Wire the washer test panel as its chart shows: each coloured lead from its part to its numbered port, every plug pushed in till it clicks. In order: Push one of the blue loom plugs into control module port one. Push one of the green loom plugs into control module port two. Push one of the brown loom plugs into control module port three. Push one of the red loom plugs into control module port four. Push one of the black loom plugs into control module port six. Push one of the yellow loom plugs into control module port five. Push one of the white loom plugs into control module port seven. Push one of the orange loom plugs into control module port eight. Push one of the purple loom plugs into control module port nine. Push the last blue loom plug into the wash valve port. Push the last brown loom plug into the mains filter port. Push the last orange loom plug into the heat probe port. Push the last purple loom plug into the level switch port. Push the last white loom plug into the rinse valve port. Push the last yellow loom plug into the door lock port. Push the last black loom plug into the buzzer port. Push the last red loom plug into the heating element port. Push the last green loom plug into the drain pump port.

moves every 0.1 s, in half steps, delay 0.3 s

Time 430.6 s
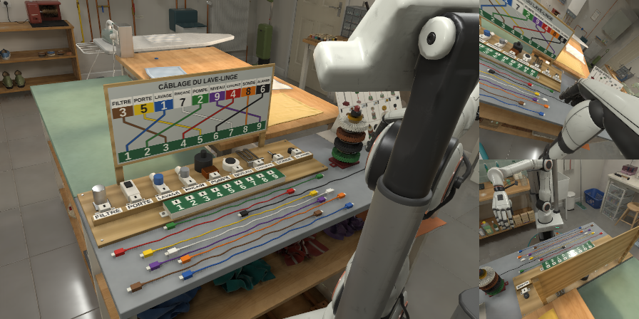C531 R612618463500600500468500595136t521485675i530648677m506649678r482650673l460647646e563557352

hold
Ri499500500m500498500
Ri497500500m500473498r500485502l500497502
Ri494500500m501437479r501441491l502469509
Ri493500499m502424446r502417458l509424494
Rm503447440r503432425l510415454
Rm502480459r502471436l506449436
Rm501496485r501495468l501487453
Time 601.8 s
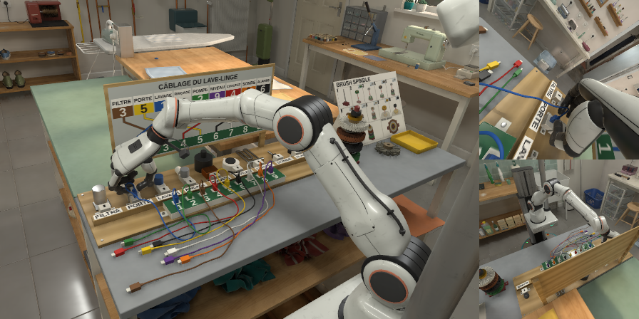C531 R428667476489598519413500451005t524547654i525586657m509561605r486557593l470555584e539576421

R503498500
hold
hold
R501508499
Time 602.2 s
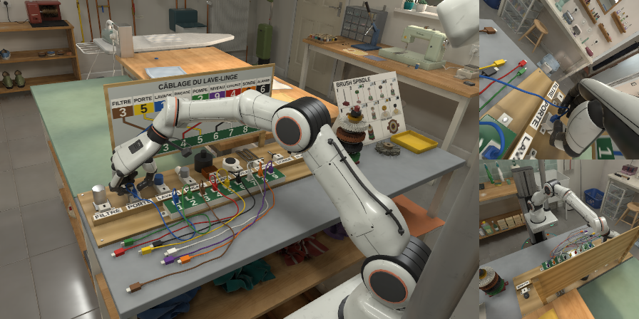C531 R428667476487597519417500445005t524547654i525586657m509561605r486557593l470555584e538577422

R499516499t500502501i500497500
R499516499t500505501i500494500
R501506499
Rt501499500i501494500
Rt501498499i501494499
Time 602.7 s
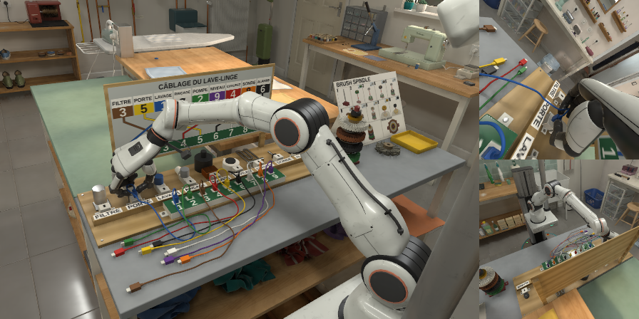C531 R427669475487597519417500445004t524548655i525585657m509561605r486557593l470555584e538577422

Rt500500499i500498499
Rt501512495i502491494m500500498r500501498l500500498
Rt502521491i503483490m500500495r500500496l501500496
Rt504526487i505478486r500500496l501501496
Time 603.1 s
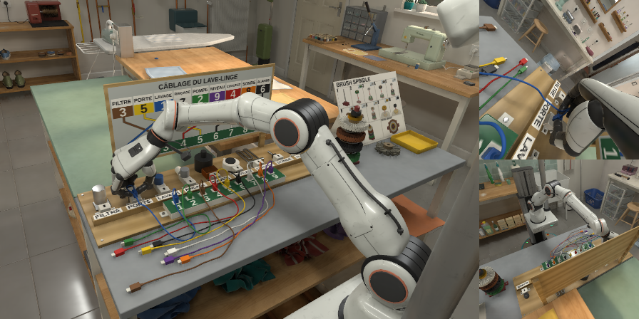C531 R427670475487597519417500445001t524548655i526579657m509561605r486557593l470555584e538578422

Rm500500495r500500496l501501496
Ri499478485m500500496r500500496l501501496
Rt504526486i504477485m500500496r500501496
Rm500500496r500501496l500501497
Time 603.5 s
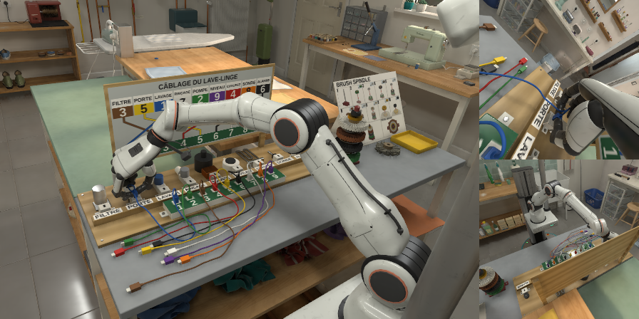C531 R428670476487597519417500445000t525551654i532577657m509561601r486557590l470556581e538578423

Rm500500496r499501496l500501497
R500492500m500500496r499501496l500501497
R500482500m500501496l500501497
R501466501m500501497r500502498l500501498
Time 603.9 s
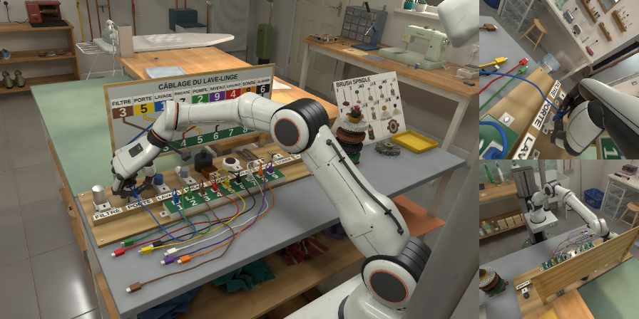C531 R428670475487597519417500445000t523551655i527578657m509562595r487558584l470557576e538578422

R504452501
R523458508t505526486m500501498r500502499l500501499
R550460521
R566470533
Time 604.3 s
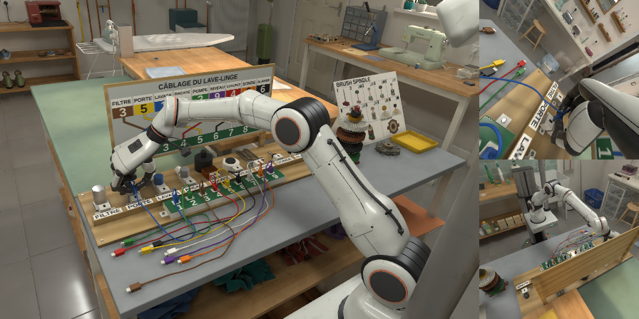C531 R427667475487597519417500445000t523551655i527578657m509563591r486559581l469559573e538577422

R567486540
R564500543
R560504544
R546502533
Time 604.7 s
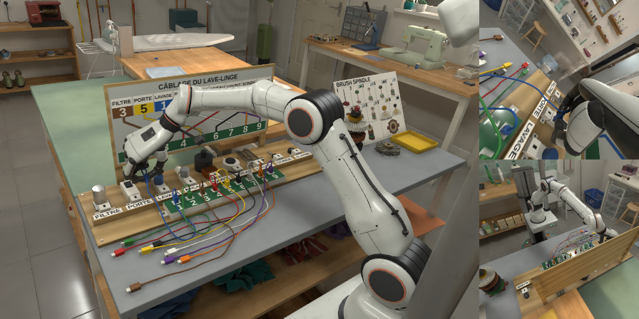C531 R438658481486597519417499445000t522551655i527578657m509564589r486560580l469560572e544571422

R526498517500500497500
hold
hold
hold
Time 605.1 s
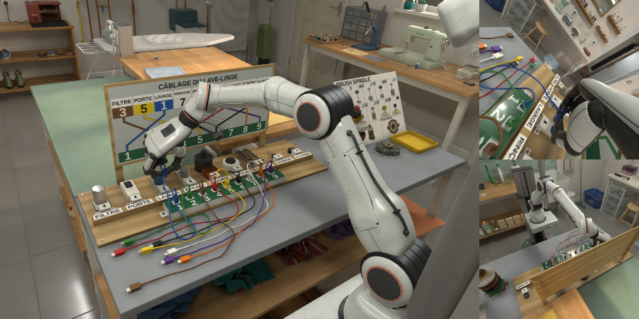C531 R449659489486597519417499445000t522551655i527578657m509564589r486560580l469560572e549570425

hold
R501510501490502499500
R499522504480506497500
R499530504476506499500
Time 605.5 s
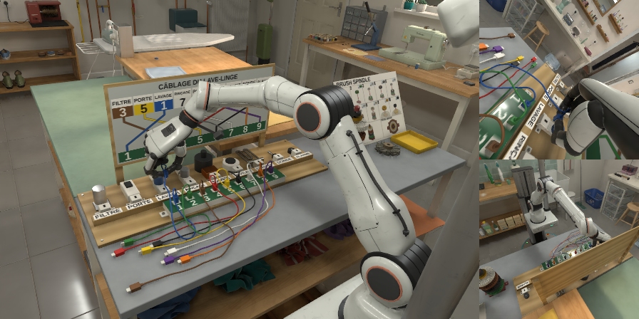C531 R449659489488597519417500444000t522551655i527578657m509564589r486560580l469560572e549570425

R500526503477506500500
R500524503483506500500
R499520501489504500500
R499514501
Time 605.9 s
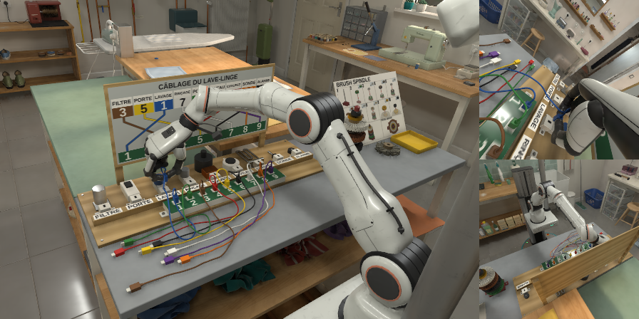C531 R449663489489599507415495447000t522551655i527578657m509564589r486560580l469560572e547576430

R499510501
R500508500
R501510499
R504512499
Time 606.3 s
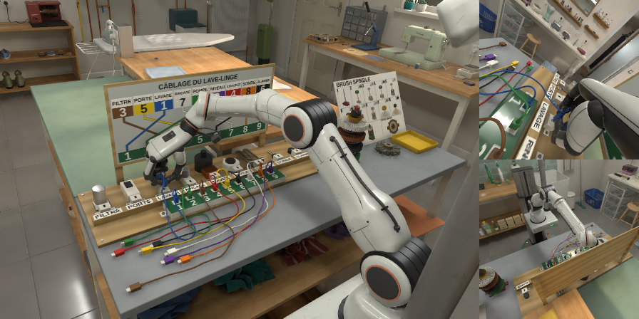C531 R448669489490599498414490451000t522551655i527578657m509564589r486560580l469560572e545581434

R504514499
hold
hold
hold
